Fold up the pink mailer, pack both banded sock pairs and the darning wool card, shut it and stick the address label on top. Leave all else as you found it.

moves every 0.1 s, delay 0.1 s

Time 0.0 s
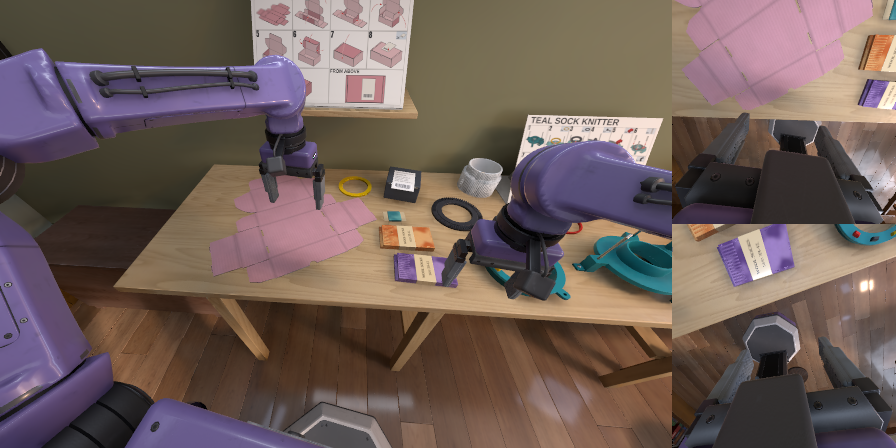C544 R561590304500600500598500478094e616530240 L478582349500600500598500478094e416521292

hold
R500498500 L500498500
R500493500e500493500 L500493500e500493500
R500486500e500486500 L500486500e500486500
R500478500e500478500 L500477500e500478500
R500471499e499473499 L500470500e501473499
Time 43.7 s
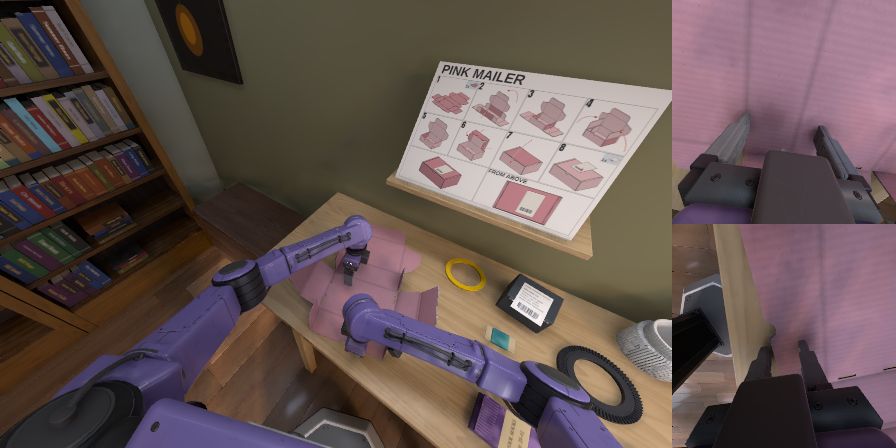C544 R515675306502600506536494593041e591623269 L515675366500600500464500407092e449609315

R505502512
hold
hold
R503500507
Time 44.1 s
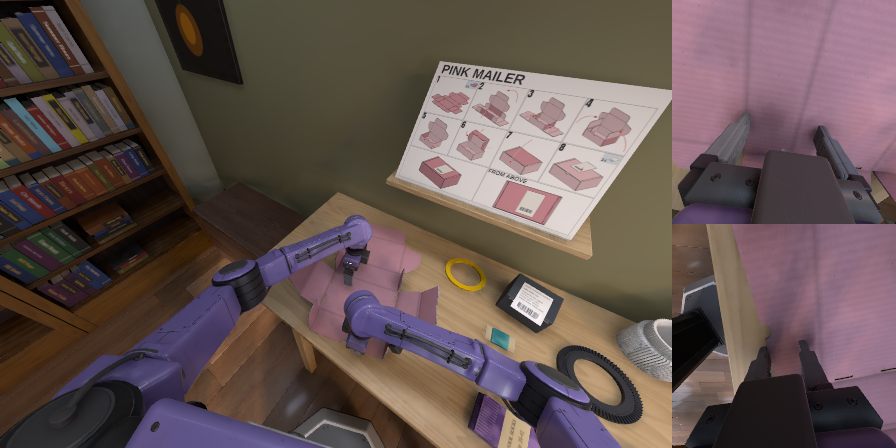C544 R516675308502600505536494593042e591624270 L515675366500600500464500407092e449609315

R503498507
R503495507
R503491507
R503489508499501500500
R503487509497501501500
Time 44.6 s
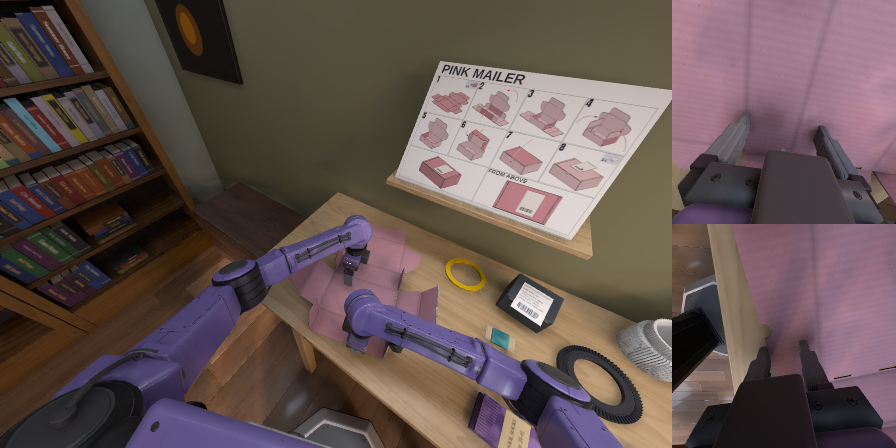C544 R516674308502600505536495593042e591623270 L515675366500600500464500407092e450609315

R503487510495501502500e500495505
R504486511493501503500
R504485513492501504500
R504485513492501504500
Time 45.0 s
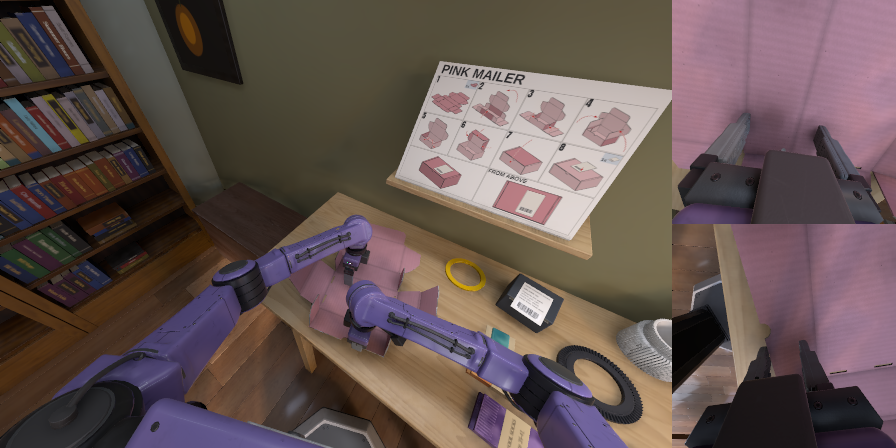C544 R516670309500600499536501593042e591621272 L515675366500600500464500407092e449609315

R502488507500500500500
R499496499511501496500e502500498
R496513491520501492500e500511490
R494527485523500491500e498518484
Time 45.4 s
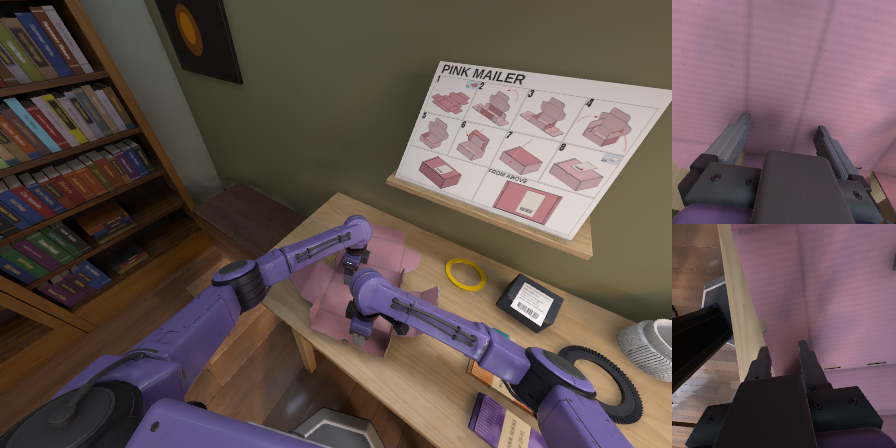C544 R517666310499600496536504593040e591619273 L515675365500600500464500407092e449609314

R495526488518500494500e497516486
hold
R499507499504500499500
hold
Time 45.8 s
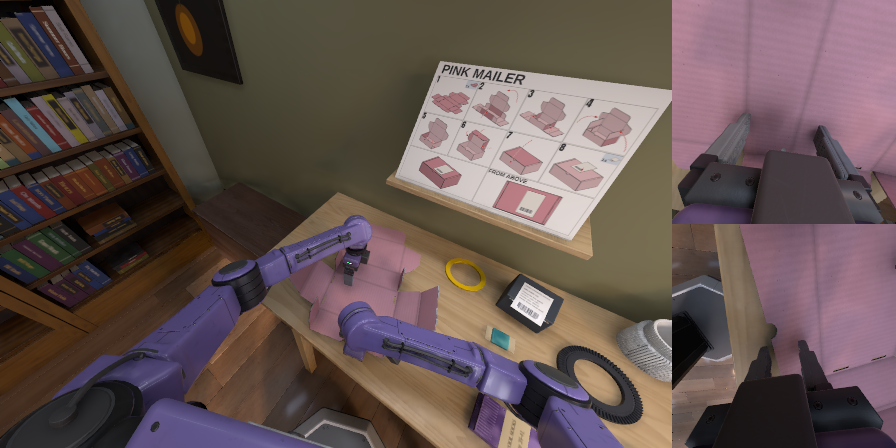C544 R515673306506598517536482592040e591623269 L515675366500600500464500407092e449609315

hold
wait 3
R501501502
R501501503
hold
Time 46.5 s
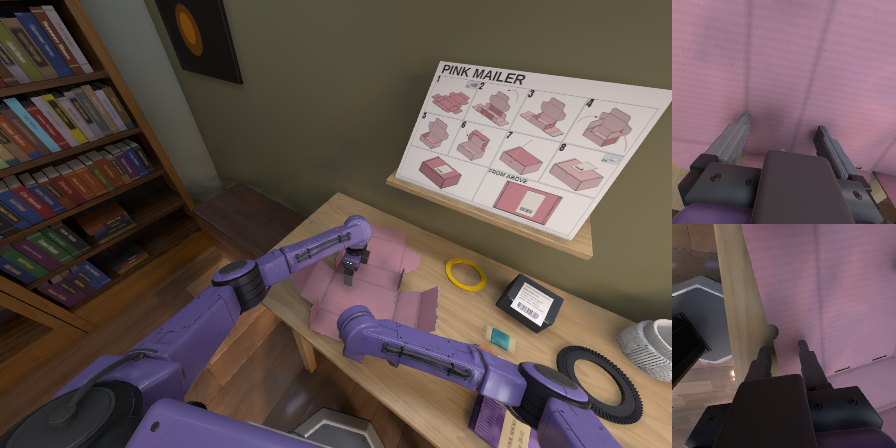C544 R515674306506598518536481591040e591624269 L515675365500600500464500407092e449609314

hold
hold
R502502504501500500500
R503502506
R504502508501500499500
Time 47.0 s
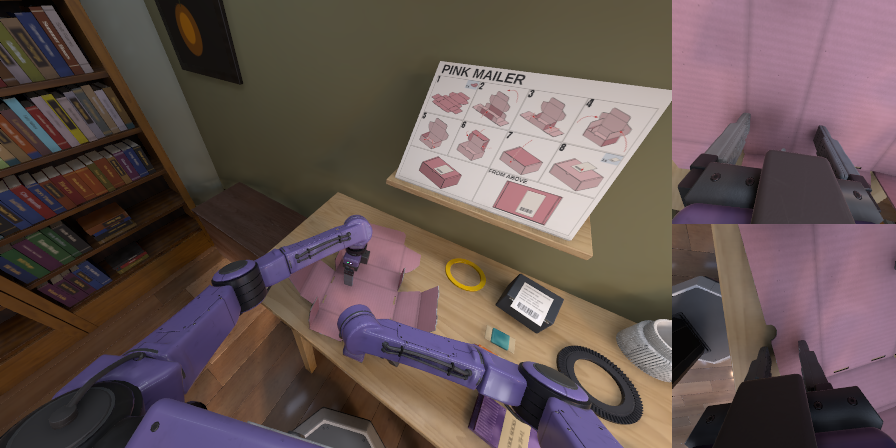C544 R515674306506598518536481591040e591624269 L515675365500600500464500407092e449609314

R504501509
R504498508
R503495507
R503491507
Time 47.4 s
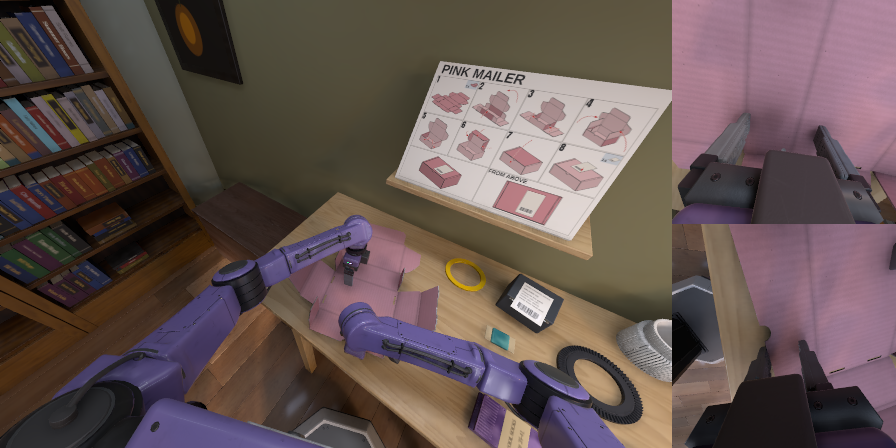C544 R516674308507598519536480591041e591623270 L515675366500600500464500407092e449609315

R503488508501500500500e501497502
R504486510503500499500e501497502
R505484511505500499500
R505482513509500497500
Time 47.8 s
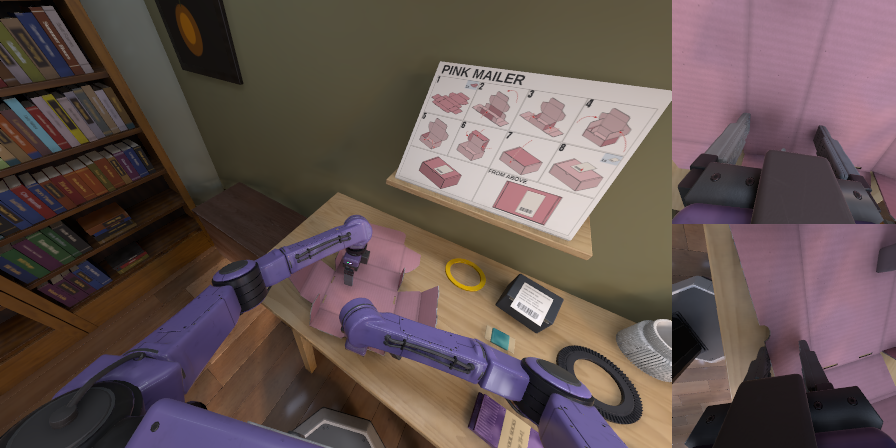C544 R517670309507598519535479591042e591622271 L515675366500600500464500407092e450609315

R506480515512500496500
R506480517514500494500
R507480519515501494500e500495505
R507483520513501495500
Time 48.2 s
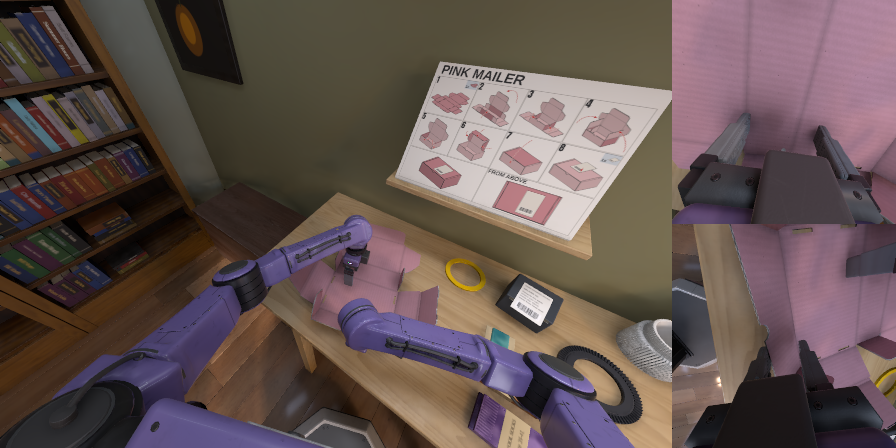C544 R518664312511595531534467588042e592620272 L515675366500600500464500407092e450609315

R507487520510501497500
R506494516506500498500
R505500512504500499483
R503508507501500500500
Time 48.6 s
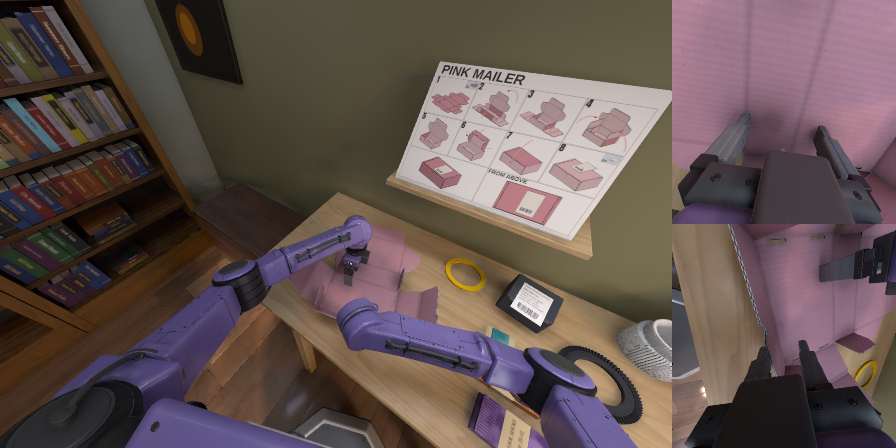C544 R519660317515591540533458584041e592618273 L515675366500600500464500407092e450609314

R502513505498500501486
R503514507489500504500e501502498
R505512510480500507495e500499501
R505508513474501510500e499496504
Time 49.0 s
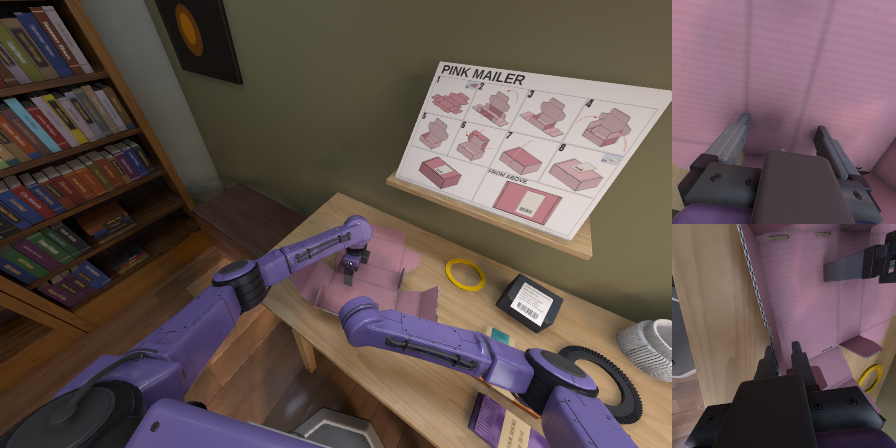C544 R520663318513593535533463587019e592618273 L515675366500600500464500407092e450609315

R505505513472501511493e498495506
R504504509476501510500
R502503505482500507495
R501502502489500504500
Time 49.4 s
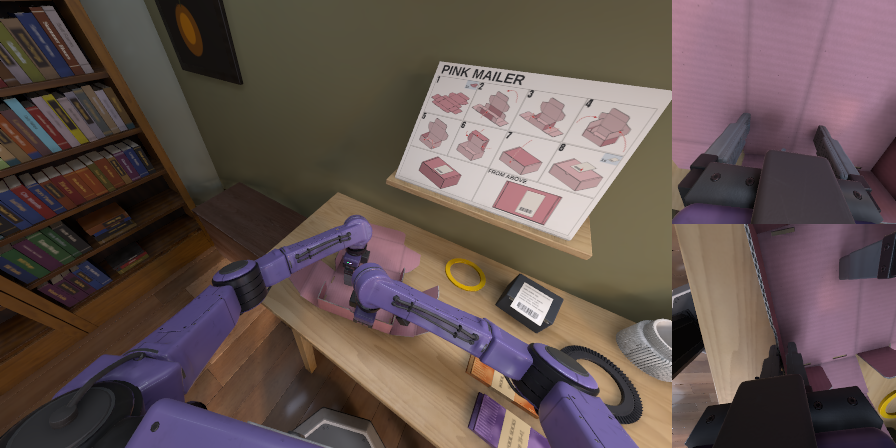C544 R521664320502600507536492593006e592617275 L515675366500600500464500407092e450609315

R501501501494500502500
R501501501
hold
R501501501500500500495
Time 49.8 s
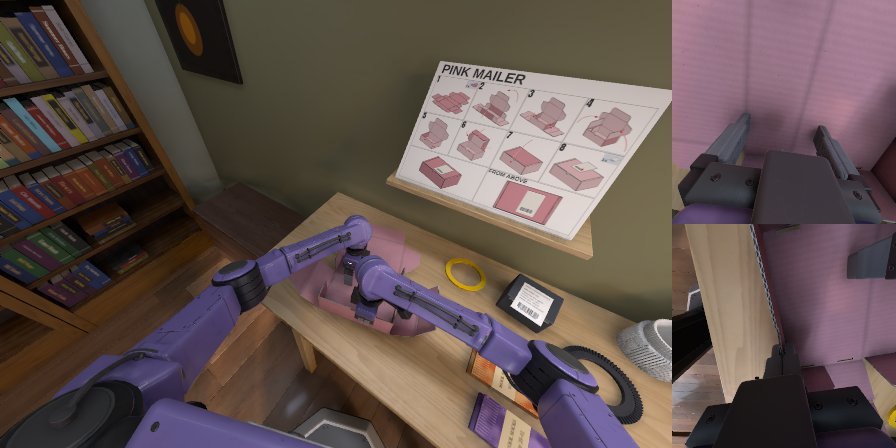C544 R521664320500600500536500593005e592616276 L515675366500600500464500407092e449609315

hold
R501502502500501500500
R501503502
R501506502
R501510502
R501511502
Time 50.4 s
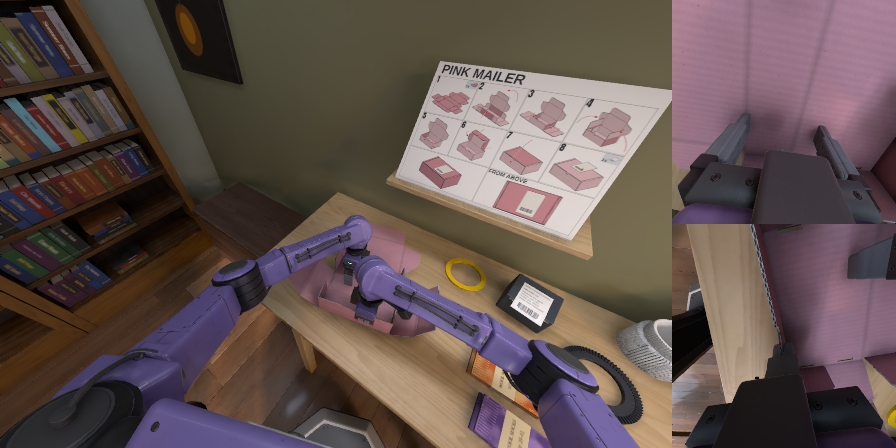C544 R521664320500600500536500593003e592616276 L515675366500600500464500407092e449609315

hold
hold
hold
L500502500e496504498
L499493502500499500500e495501500
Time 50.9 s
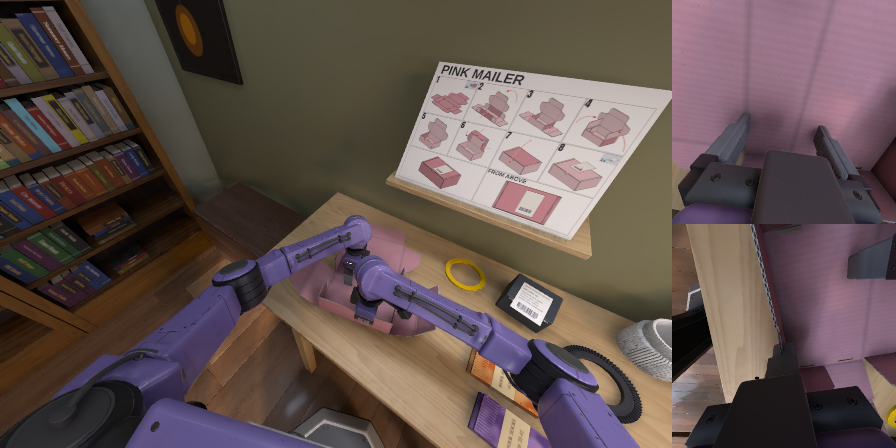C544 R521664320500600501535499594003e591616276 L515675366500600500464500407092e450609315

L492487510497499501500
L482483521494499502500
L469487526494500502500
L461493525e488492506
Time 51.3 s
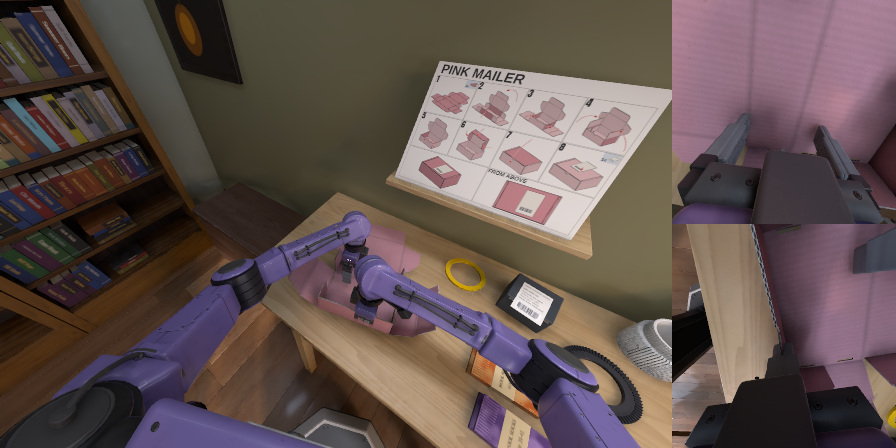C544 R520663320500600500535500594003e591615276 L512672368499600498465498406092e449607315

L467498518e485498503
hold
hold
hold
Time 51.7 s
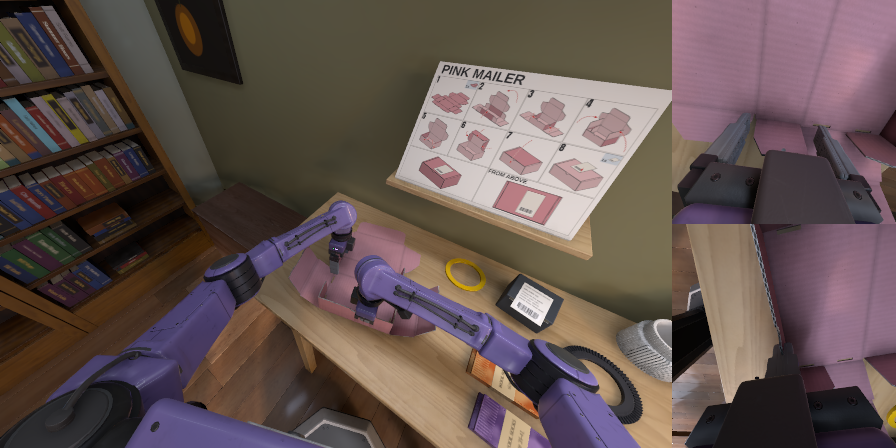C544 R521664320500600500535500594003e592616276 L502670373498600495465494407092e446606316

hold
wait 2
L500502503
L500503504
hold
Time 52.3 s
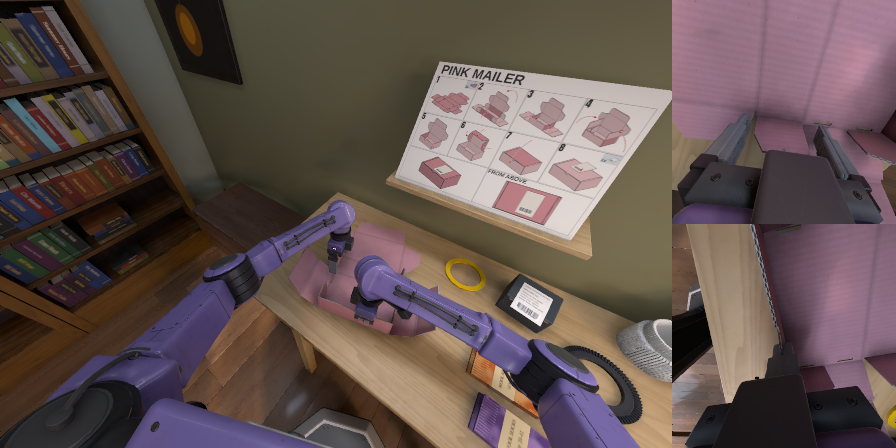C544 R520664320500600500535500594003e591616276 L501670374498600495465494407092e446606316

hold
hold
L499502498
L498502495499499500500
L497501493
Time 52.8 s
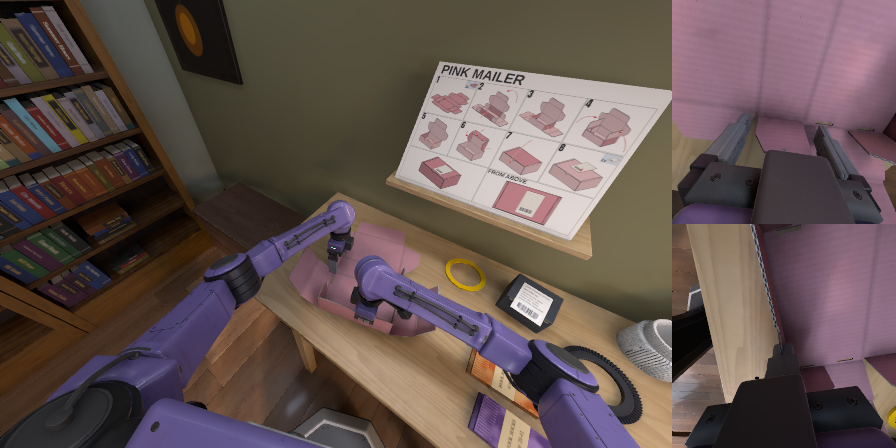C544 R520664320500600500535500593003e591616276 L501670374498600495465494407092e446606316

L497498494
L497494495
L498490495
L497486493
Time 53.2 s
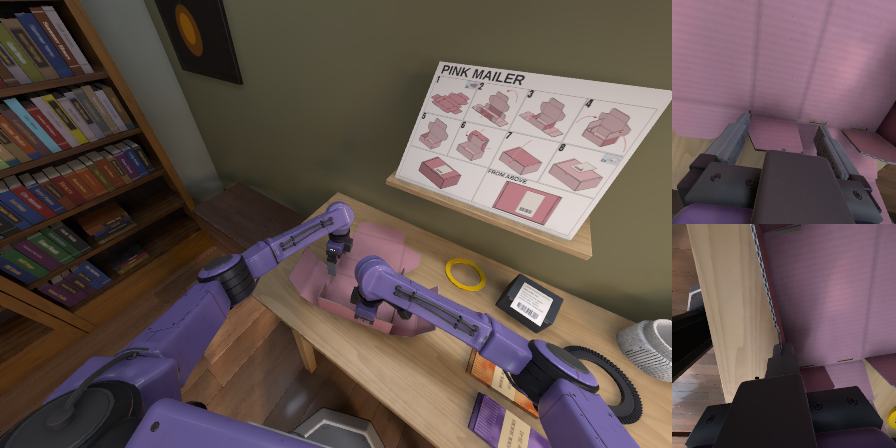C544 R520664320499600500535500593003e591616276 L501669372498600494466494406093e442606316

L496483489
L494482485e480500500
L492482481e478502498
L490485477
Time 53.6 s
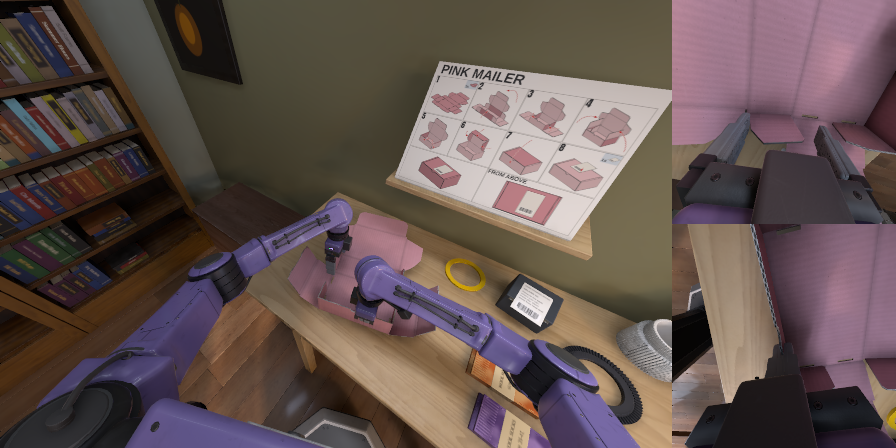C544 R520664320499600500534500594003e591616276 L500663369498600495466495406094e437605317

L490488474
L489493472
L489497471
L488501472
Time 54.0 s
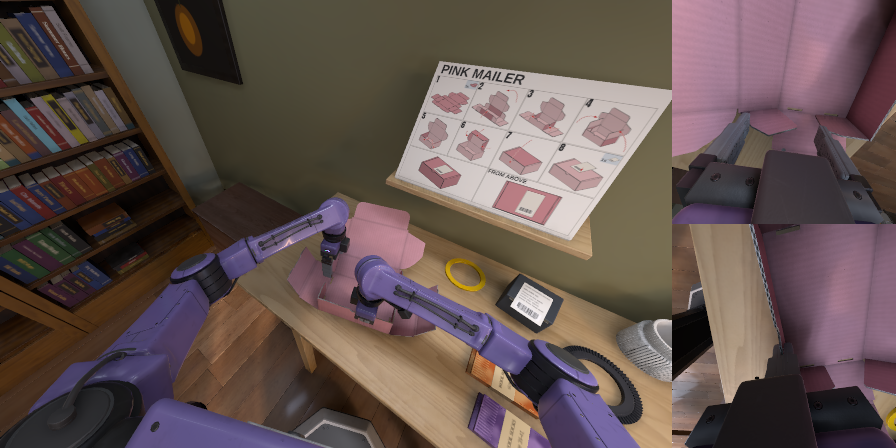C544 R520664320499600500534500594003e591616276 L497657362499600497466496406093e429605316

L489505472e480504493
L490509475e484506493
L491511479e487506493
L492512484e491505495
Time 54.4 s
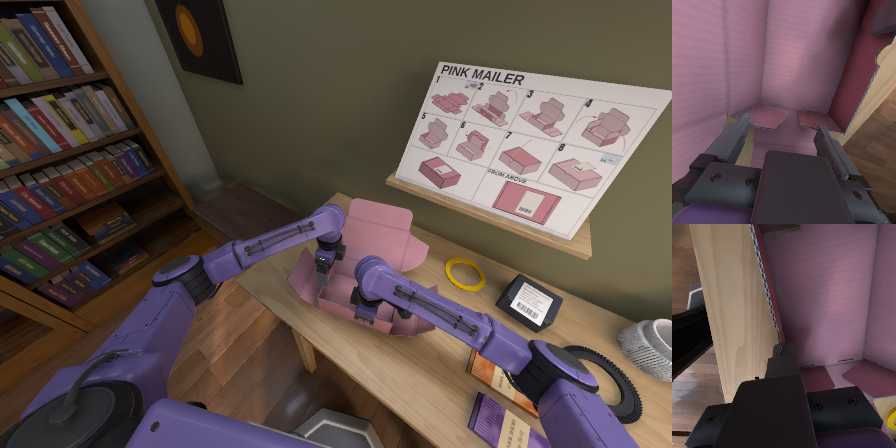C544 R520664320499600500534500594003e591616276 L494656354499600497465497406092e422605314

L494512488
L496512493
hold
hold
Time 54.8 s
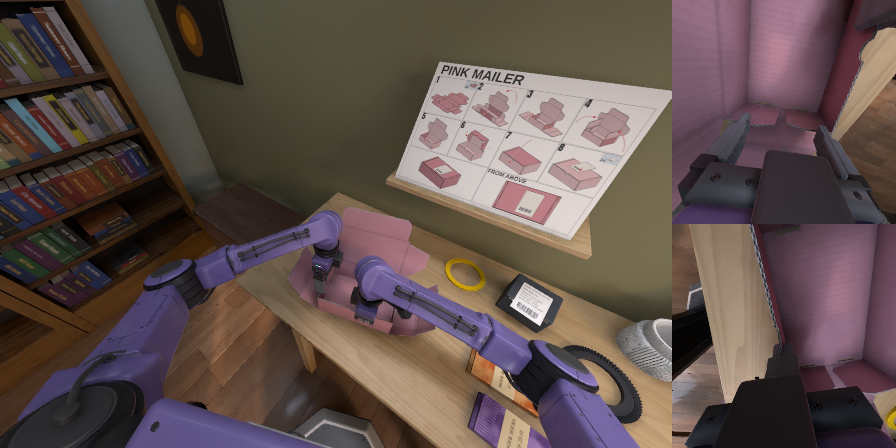C544 R520664320499600501534500594003e591616276 L492657349499600497465497406092e418606313

hold
L499509501
hold
L499509501497500501497
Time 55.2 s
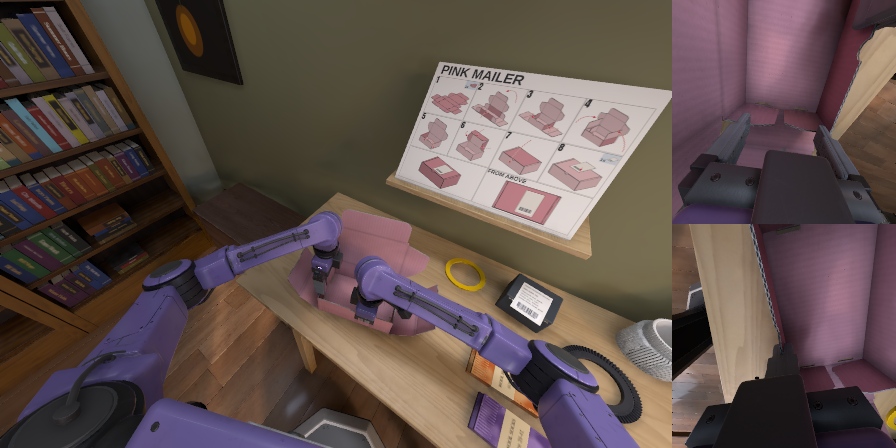C544 R520664320499600501534500594003e591616276 L492657349499600497466497406092e418606313

L498510500499500501500
L497511499501499500496
L496512498502499499500
L496511498502499499500
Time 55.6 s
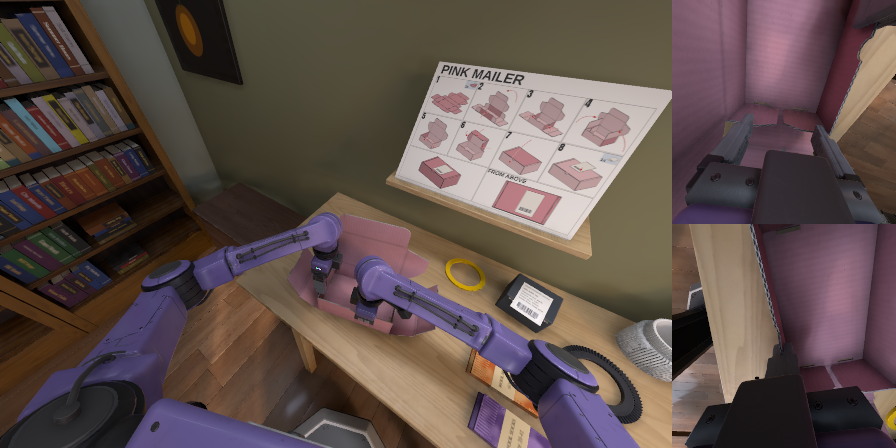C544 R520664320499600500534500594003e591616276 L492658348499600498466498406084e417606312

L496510499501499499500
R502511503499502500517
hold
hold
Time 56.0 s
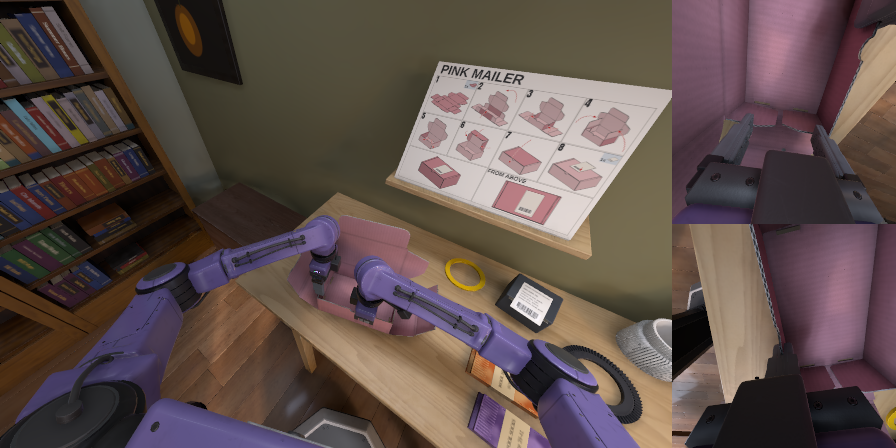C544 R520664320499600500534500594003e591616276 L491658347501600501467501406083e415607311

hold
R499495501501501500508
R500475500501500500500e503491505
R502454500500501500506e508479511
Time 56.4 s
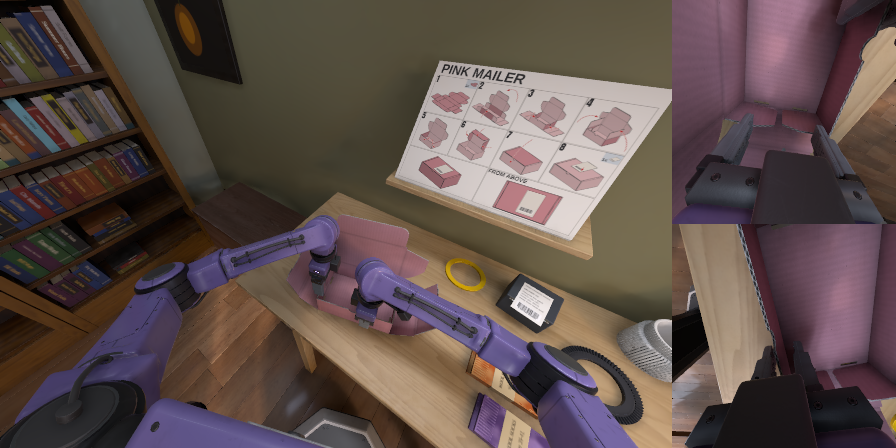C544 R521666320499600500536501593028e591617275 L491658347501600500467500406084e415606311

R514444497500513500500e519470509
R529446494499528500504e532463503 L498510500501500500497
R545454490499543500500e544461491 L499510501
R556462489499553500503e551462480
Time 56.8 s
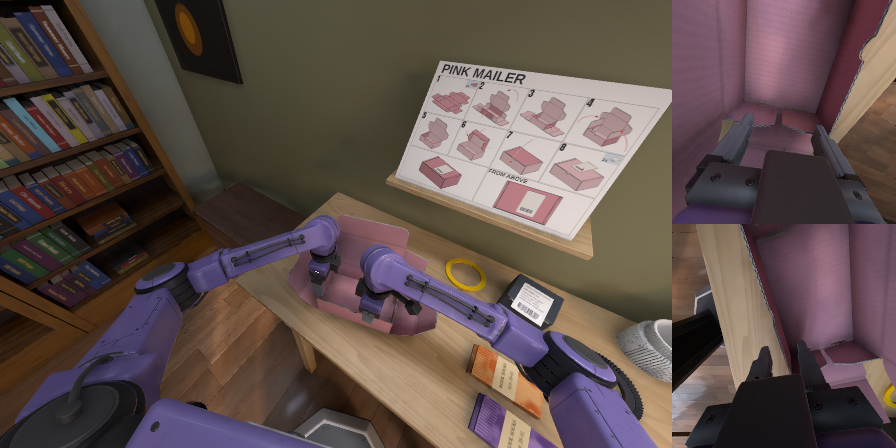C544 R524651319499600501546500589038e596609277 L491658347501600500467500406082e415606311

R563470490500557503500e554468466
R566479494500558508500e555478451
R570488501502555514500e554487435
R573496506505553519500
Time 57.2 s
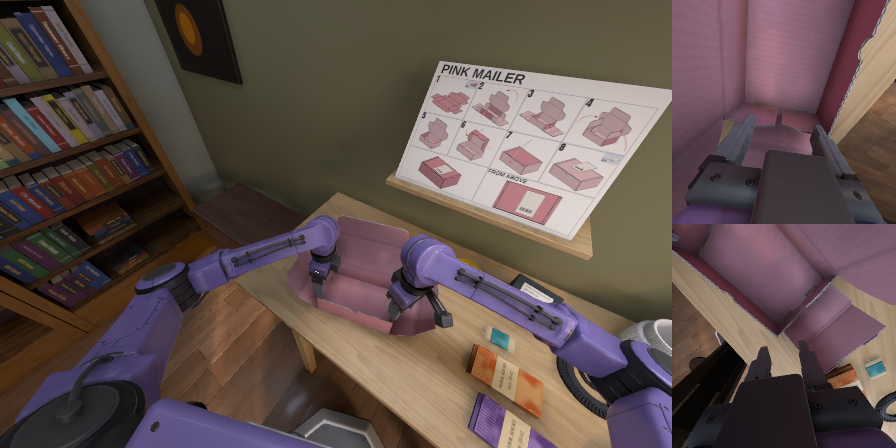C544 R543640316496600502588502548041e613599268 L491658347501600500467500406081e415607311

R576501510507550521500
R575505512509548522508
R565514515511542526500
R552526516514535529518
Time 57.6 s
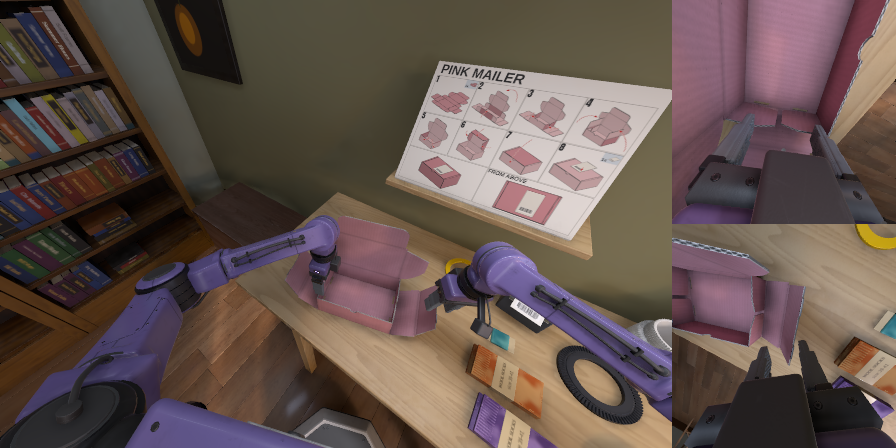C544 R566640318479596515597522494041e628594243 L491658347501600500467500406081e415607311

R535539517518524533500
R522548517522516534500
R514543514520510527500
R510529510514507516500
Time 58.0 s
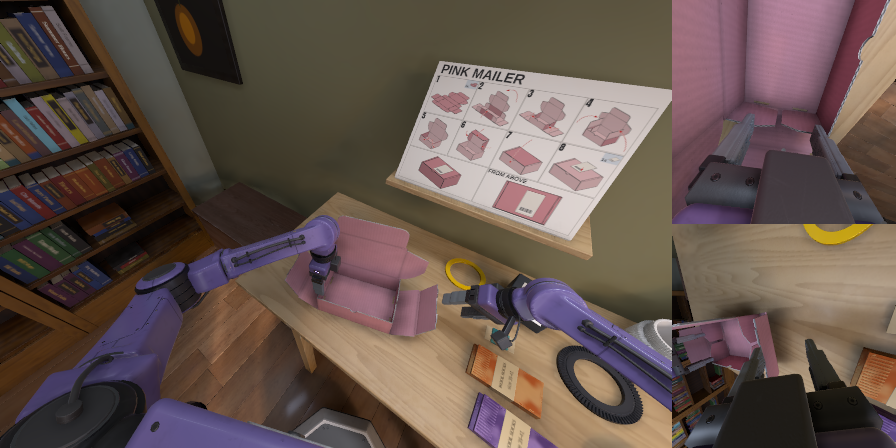C544 R578650322455580540577557472059e632588224 L491658347501600500467500406081e415607311

hold
hold
R499503501
hold
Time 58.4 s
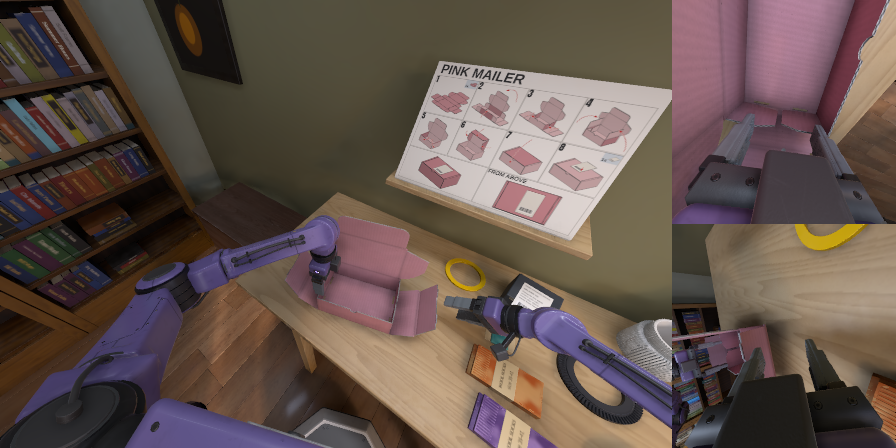C544 R581657324447568552567570476059e632589221 L491658347501600500467500406081e415607311

hold
hold
hold
hold
